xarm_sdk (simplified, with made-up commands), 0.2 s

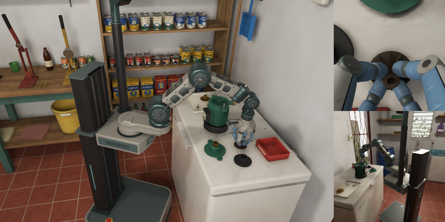R 649 124 40, -1 0 -100, 28 96 0, 17, tips 0 -16 156, 19 0 157, 0 20 157, -16 0 157. Base. Camera 589 -1018 927, -25 80 -54, 95 31 1
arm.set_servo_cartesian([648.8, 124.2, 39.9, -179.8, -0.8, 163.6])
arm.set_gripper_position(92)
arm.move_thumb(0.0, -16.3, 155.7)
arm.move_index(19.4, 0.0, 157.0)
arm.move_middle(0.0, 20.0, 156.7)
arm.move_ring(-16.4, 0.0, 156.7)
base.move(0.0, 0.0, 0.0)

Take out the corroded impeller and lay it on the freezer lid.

arm.set_servo_cartesian([648.4, 123.4, 28.8, -180.0, -0.5, 163.6])
arm.set_gripper_position(14)
arm.move_thumb(0.0, -1.3, 147.7)
arm.move_index(-10.6, 1.0, 139.0)
arm.move_middle(1.0, -8.0, 138.7)
arm.move_ring(11.6, 1.0, 139.6)
